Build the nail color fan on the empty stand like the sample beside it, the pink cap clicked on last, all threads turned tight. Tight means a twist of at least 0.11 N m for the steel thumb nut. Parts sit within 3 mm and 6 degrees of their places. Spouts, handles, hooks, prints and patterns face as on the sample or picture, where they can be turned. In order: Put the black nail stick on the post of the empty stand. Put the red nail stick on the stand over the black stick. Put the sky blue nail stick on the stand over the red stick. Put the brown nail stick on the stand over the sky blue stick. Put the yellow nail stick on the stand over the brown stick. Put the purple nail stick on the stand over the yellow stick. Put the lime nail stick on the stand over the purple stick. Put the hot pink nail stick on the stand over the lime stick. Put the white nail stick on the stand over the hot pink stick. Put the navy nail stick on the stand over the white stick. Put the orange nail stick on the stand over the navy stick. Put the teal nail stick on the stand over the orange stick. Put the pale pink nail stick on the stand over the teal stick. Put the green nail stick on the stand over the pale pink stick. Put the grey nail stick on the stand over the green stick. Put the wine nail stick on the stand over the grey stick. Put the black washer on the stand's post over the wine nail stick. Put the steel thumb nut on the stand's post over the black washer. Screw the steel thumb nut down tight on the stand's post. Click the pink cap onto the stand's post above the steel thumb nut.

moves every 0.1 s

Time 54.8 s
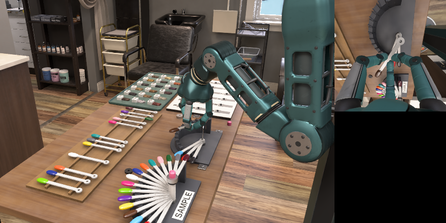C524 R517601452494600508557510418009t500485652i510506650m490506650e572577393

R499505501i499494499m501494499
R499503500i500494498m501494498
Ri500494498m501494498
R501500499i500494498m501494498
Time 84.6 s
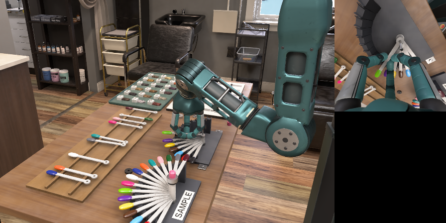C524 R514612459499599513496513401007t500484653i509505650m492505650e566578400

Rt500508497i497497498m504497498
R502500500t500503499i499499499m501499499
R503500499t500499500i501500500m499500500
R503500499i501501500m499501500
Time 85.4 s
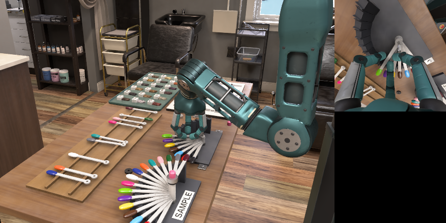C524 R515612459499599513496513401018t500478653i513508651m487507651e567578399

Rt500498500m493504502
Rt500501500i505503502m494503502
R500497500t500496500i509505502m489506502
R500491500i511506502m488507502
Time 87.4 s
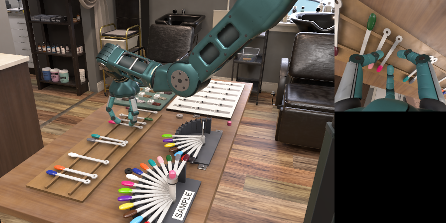C524 R464613488501600500464500407039t500473653i524514652m476514652e512558435

hold
R500501500
hold
hold
Rt500501500
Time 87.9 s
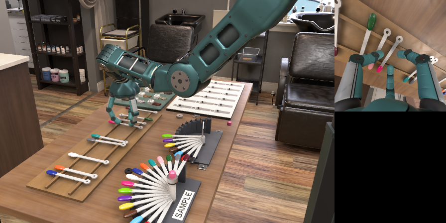C524 R464614488501600500464500407039t500473653i524514652m476514652e513558435

R500505500t500507500i495497500m505497500
R500510500t500512500i490494500m510494500
R500511500t500512500i490494500m510494500
R500509500t500506500i495497500m506496500
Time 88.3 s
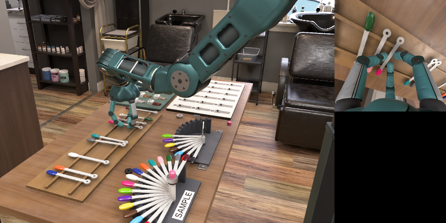C524 R464617488501600500464500407017t500485653i515509653m485509653e513558435

R500506500t500503500i495497500m505497500
R500504500t500503498i497498498m502499498
Rt500506497i493496496m506497496
Rt500509496i491495495m509495495
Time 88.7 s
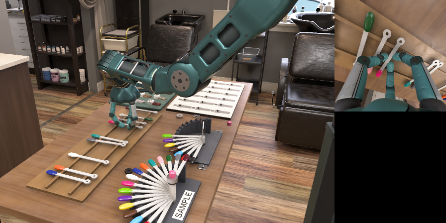C524 R464618488500600501464501407012t500486652i512507651m487507651e512558435

Rt500510495i491495495
Rt500509496i493495496
R500501499m506496497
R500495499i494496497m505496497
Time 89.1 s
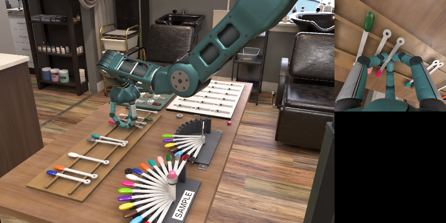C524 R464618488501600500464501407010t500485653i511506651m489506651e512558435

R503488498i492496496m507496496
R516482492501499500500
R533481483502498500500
R547481475503497499500
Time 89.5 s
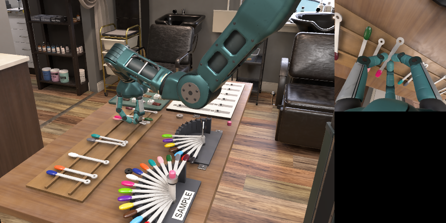C524 R473611483500600502466502406009t500485653i510506650m490506650e519564431

R556480471504496498500
R559480469504496498500
R559481468503496498500t500510495i495497497m505497497
R557483470503496498500
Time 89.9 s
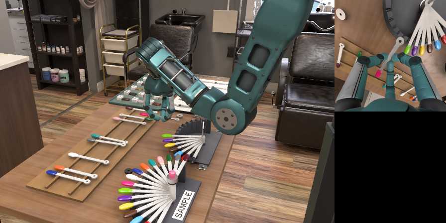C524 R497603470502600508471508405008t500485653i510506650m490506650e538575418

R554484472503496498500
R543486478503497498500
R530491484
R515499492500499499500
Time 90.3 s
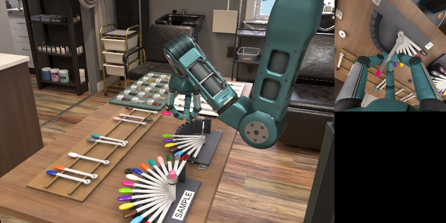C524 R513598462502599512475512404008t500485653i510506650m490506650e553578409

R505506498
R501508500
R500508500500500499500
R500506500
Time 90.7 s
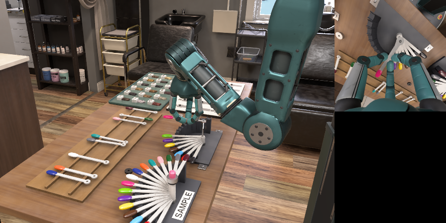C524 R514601462503599512476512404008t500485653i510506650m490506650e556579407

R500505501
R500503501
R499502500
R499501499
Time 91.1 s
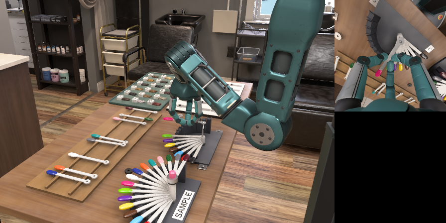C524 R514602462504599512476512404008t500485653i510506650m490506650e556579407

R500500498
R501500499
hold
R500500501
hold
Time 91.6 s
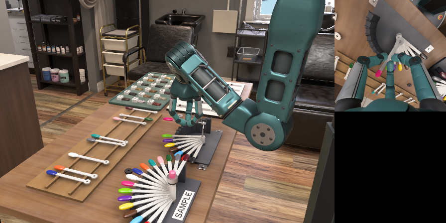C524 R514602462504599512476512404008t500485653i510506650m490506650e556579407

hold
hold
R500504500
R500508499
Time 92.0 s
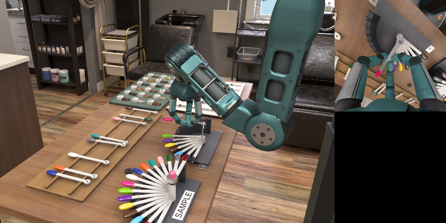C524 R514603462503599512475512404008t500485653i510506650m490506650e556579406

R500515499
R500519500
R500517500
R500511500
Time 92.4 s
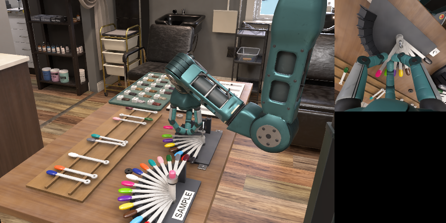C524 R514610462504599512476512404008t500485653i510506650m490506650e559579405

R500506500
hold
hold
hold
R502499499t500509496m504498498
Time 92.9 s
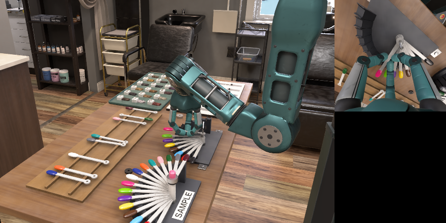C524 R514611462503599512476512404008t500485653i510506650m490506650e560579404

R503499499t500502498i501501500m499501500
R502500499t500495499i507504502m493504502
Rt500493500i510506503m491505503
Rt500494500i509505502m491505502
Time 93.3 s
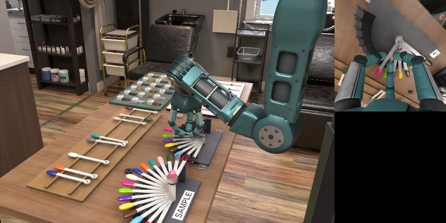C524 R514611462503599512476512404022t500479652i516509652m485509651e560579404

Ri507504501m493504502
Rt500499500m494503502
Ri501501500m495503502
Ri499499500
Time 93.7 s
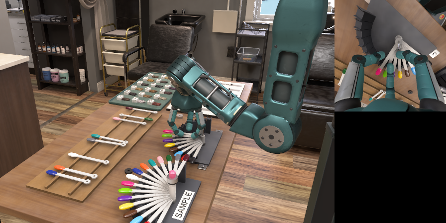C524 R514611462503599512476512404029t500477652i521512653m481511652e560579404

R500498500t500496500i503502500m490506502
R500492500i503502500
R493489498
R479490493500501500500m500500499
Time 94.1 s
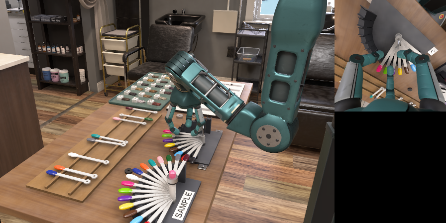C524 R513608461503599512475512404040t500473652i523514653m472516653e559579405

R464494487499502500500m503498499
R451499482497502501500
R445503480497502501500
R443504479497502501500
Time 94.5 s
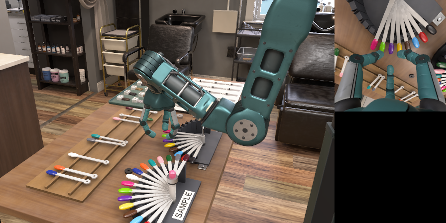C524 R495607454503600509473510404038t500473652i524514653m475514652e545577410

R444503478497502501500
R444503479497502502500
R444503479497502502500
R444503479496502501500
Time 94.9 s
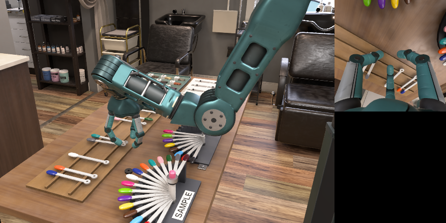C524 R468609444502600505469505405038t500473652i524514653m476514652e526572412

R445503479497502501500
R447504480497502502500
R454504483497502502500
R468505488
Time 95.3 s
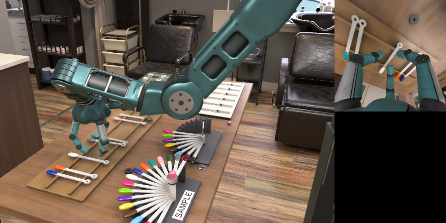C524 R447611436501600501466501406038t500473652i524514653m476514652e508561411

R482507493499501501500
R493508497
R499506500
hold
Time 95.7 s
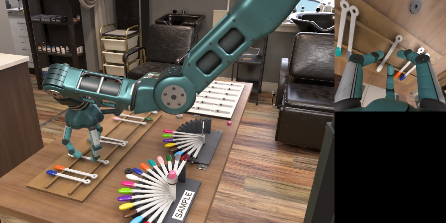C524 R444613434500600500466500406038t500473652i524514653m476514652e504558411

hold
R500500500
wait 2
R501505500t500505500i496497500m504497500
R501510500t500511500i491495500m509495500
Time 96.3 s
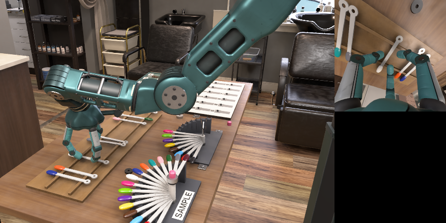C524 R444615434500600500466500406033t500476653i522513653m478513653e504558411

R501511500t500512500i489494500m510494500
R500510500t500501499i498499499m503498499
R500507500t500504498i494496497m506496497
R500504500t500508497i490494495m510494495
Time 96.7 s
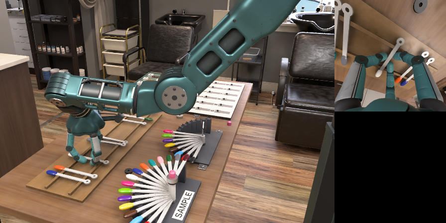C524 R444618435500600500466500406015t500484651i514508651m486508651e504558411

Rt500510497i488493495m511493495
Ri492495496
Ri494497497m505497497
Rt500509496m504497498
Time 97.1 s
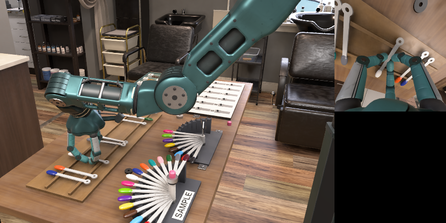C524 R444618434500600500466500406009t500485652i510506650m490506649e504558411

R500500500i496497498
R500495500
R502488501
R514484506501501500500i496496497m503497498
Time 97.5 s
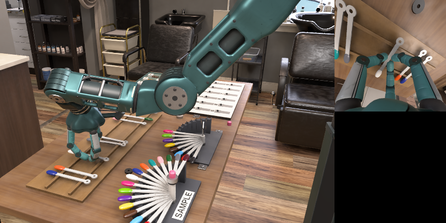C524 R445615435500600500466500406009t500485652i510506650m490506650e504559411

R530484513501502499500i496496497m503496498
R544485518502502499500t500510495i496496497m503496498
R552486522503502500500i497496498m503496498
R556488523504502503500i497496498m503496498
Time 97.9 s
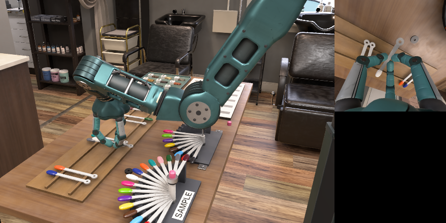C524 R461610442500600503463503407009t500485652i510506650m490506650e518568412

R557488523504503506500i497495498m503496498
R557488523504503504500i497495498m503495498
R556487523504503500500i497495498m502495498
R555487523503502496500i497495498m502495499
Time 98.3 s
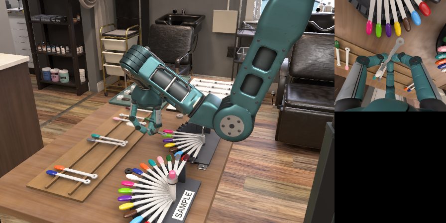C524 R488604453495599509459507409009t500485652i510506650m490506650e538576412

R553488523502502493500i497495498m502495499
R552489523501503493500i497494498m502495498
R549489522500503493500i497494498m503495498
R539492517i497494498m502495498
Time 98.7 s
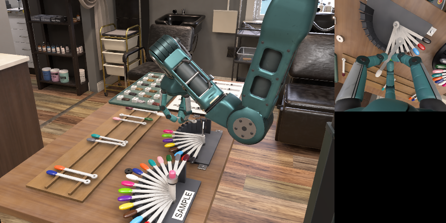C524 R509599462504599510456511411009t500485652i510506651m490506650e547578412

R527495512501501498500i498494498m502495498
R513500506i498494498m502495498
R504505502501500499500i498494497m502495498
R500508499i498494498m501495498
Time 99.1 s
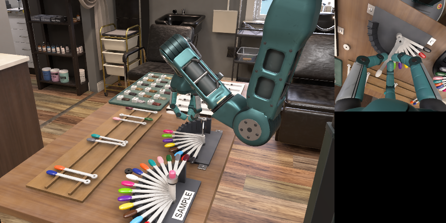C524 R515600465505599511456512411009t500485652i510506650m490506650e550578411

R499508499i498494498m501495498
R500506501i498494498m501494498
R500505502t500510495i498494498m501494498
R499503501t500508496i493496496m506496496
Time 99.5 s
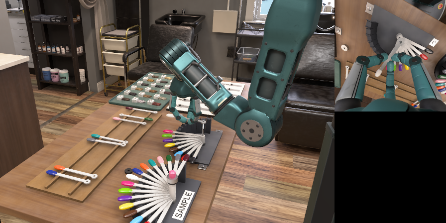C524 R515602465506599511456512411009t500485652i510506651m490506650e552578410

R499502500
R499501499
R500500499i494497497m504497498
hold
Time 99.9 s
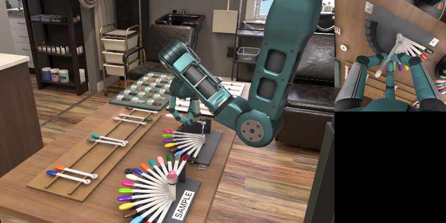C524 R514602464506599511456512411008t500484652i509505650m491505649e552578410

R501500500
hold
hold
hold
R500503500
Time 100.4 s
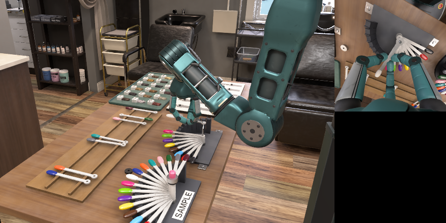C524 R515602464506599511456512411008t500484652i509505650m491505649e552578410

R500508500
R500514500
R500517500500501499500
R500515500
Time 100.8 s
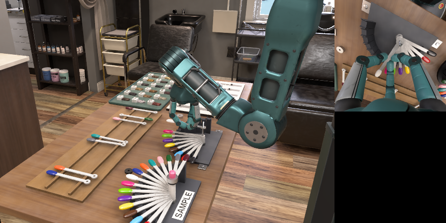C524 R515608465506599511456512411008t500484652i509505650m490505650e553578409

R500511500
hold
hold
hold
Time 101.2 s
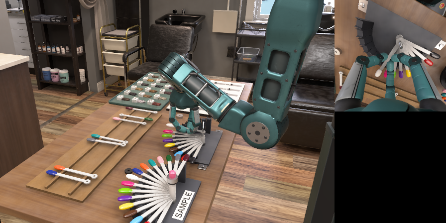C524 R515610465507599511456513411008t500484652i509505650m491505649e554578408

R501500499t500507497i496498498m504498498
R501500498t500502499i502501500m498501501
R501500498t500496500i508505502m492504502
Rt500494500i510506502m491505502
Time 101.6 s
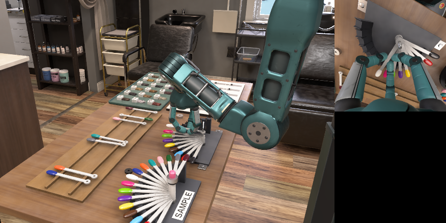C524 R515610464507599511456513411013t500483652i512507650m488507650e555579408

Rt500494500i509505502m491505502
Ri504502501m493504502
R500499500t500503501i498499501m499501502
R499494500t500503499i496498499m502499500
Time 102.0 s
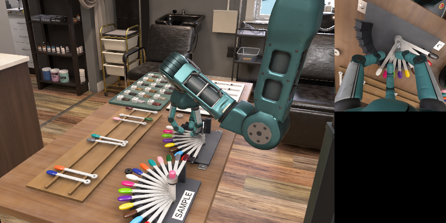C524 R515610464507599511456513411027t500478652i519511653m482511652e555579408

R497489499t500506497i492495496m507496497
R485489491500499500500t500509496i489494494m512493494
R471493481499498501500i491495496
R457498473499498504500t500495502i505503503m495503503
